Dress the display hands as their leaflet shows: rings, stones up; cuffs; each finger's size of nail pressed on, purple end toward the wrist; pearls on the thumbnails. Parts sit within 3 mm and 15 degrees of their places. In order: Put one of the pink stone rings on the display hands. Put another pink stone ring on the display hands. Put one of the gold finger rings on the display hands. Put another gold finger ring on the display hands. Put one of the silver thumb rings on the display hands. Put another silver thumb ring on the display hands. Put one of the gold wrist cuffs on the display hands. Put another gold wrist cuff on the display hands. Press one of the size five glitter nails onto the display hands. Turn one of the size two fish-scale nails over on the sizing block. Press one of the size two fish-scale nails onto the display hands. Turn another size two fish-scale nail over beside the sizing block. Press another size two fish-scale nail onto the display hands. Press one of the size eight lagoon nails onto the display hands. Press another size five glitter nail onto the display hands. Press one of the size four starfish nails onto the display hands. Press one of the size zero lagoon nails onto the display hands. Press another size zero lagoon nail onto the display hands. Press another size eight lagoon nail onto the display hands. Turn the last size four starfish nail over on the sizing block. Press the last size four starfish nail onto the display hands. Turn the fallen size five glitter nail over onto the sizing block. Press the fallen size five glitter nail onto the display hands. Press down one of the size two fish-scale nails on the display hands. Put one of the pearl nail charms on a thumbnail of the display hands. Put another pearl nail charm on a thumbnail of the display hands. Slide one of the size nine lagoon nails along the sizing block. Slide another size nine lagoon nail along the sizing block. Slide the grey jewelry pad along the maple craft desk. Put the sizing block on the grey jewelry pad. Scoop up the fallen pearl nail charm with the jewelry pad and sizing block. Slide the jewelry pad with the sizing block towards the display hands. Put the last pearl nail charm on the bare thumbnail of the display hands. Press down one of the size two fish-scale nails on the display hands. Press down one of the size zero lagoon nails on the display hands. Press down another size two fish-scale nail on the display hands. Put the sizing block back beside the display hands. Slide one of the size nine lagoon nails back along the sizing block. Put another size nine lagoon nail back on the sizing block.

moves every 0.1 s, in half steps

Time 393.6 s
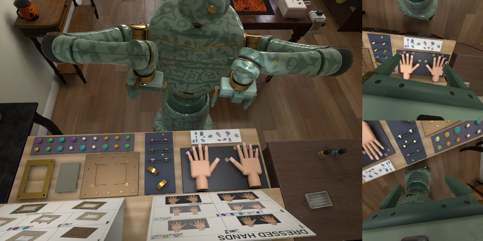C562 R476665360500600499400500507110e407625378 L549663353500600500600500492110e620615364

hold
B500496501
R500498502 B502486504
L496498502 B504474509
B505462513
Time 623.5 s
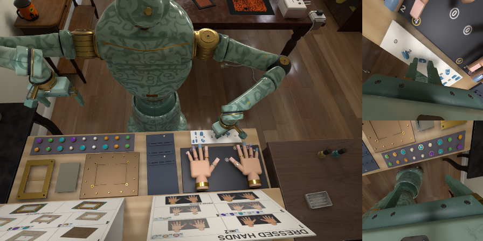C562 R400669353500600501400500494110e339637386 L553724349499600500413499451024e606659399

L500514500
L500510502
L500506502
hold
hold
L500500500500500500492
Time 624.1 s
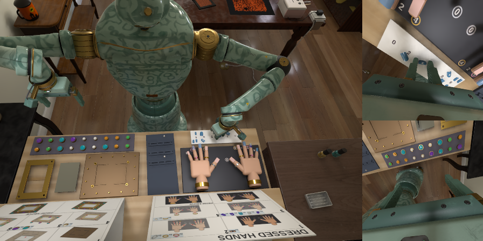C562 R400669353500600501400500494110e339637386 L553726349499600499413499452024e606660398

hold
hold
hold
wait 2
L500488500
L500474500500498500500
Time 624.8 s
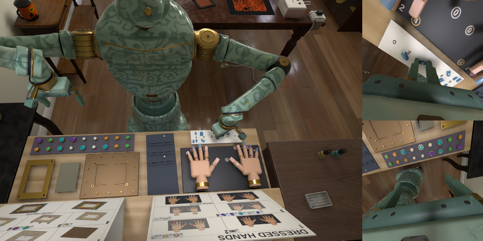C562 R401669353500600501400500494110e339637386 L554724349499600500413499451019e606659398

L504454498498486502500
L508438494498468502500
L518440483496446504500
L529452473494430504500
L539474467492424504500
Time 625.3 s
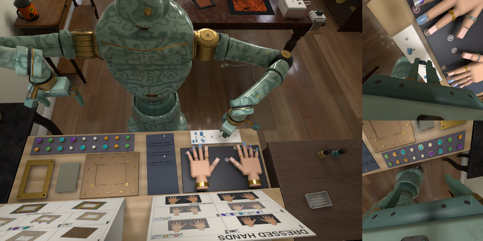C562 R400669353500600501400500494110e339637386 L559711344497600495443494418019e607655402

L543494461492422504500e504490512
L543502459492424502500
R500500500 L541502461492426502500
L535504469492438502500
L529502475494452500500
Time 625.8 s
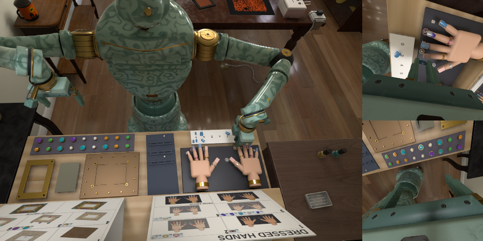C562 R401669353500600501400500494110e339637386 L569711334500599487506487401019e607654403

L520500483496468500500
L510500490496482500500
L504500496498492500500
hold
hold
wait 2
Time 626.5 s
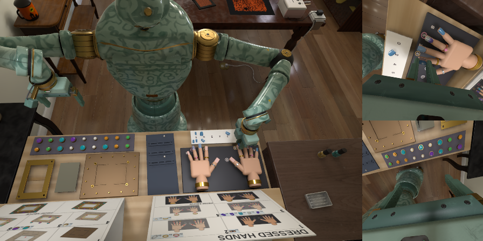C562 R401669353500600501400500494110e339637386 L571711332501599486518486403019e607654403

L500506502
L500514502
L500516502
L500512502
hold
